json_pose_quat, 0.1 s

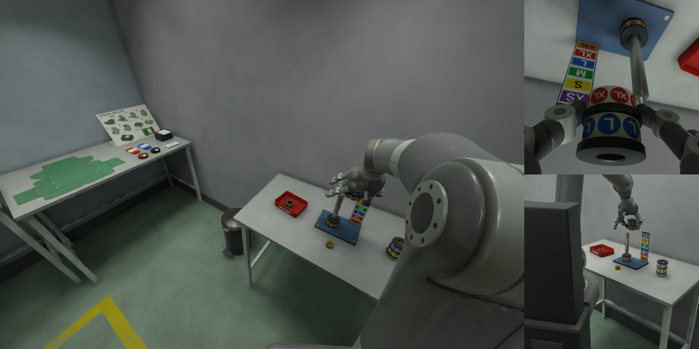R 605 -193 1058, 45 -16 -88, 31 95 -1, 47, tips 0 -37 175, 30 100 174, 0 33 177, -30 95 177. Base. Camera 28 160 1544, 82 4 -58, 4 -100 0
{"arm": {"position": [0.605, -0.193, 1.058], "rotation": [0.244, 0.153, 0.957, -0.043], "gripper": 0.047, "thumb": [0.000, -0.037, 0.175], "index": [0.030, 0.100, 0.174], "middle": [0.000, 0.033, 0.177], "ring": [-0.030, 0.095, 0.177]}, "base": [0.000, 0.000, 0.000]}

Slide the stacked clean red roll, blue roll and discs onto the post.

{"arm": {"position": [0.632, -0.173, 1.059], "rotation": [0.249, 0.139, 0.958, -0.038], "gripper": 0.032, "thumb": [0.000, -0.023, 0.172], "index": [0.030, 0.100, 0.175], "middle": [0.000, 0.012, 0.172]}}
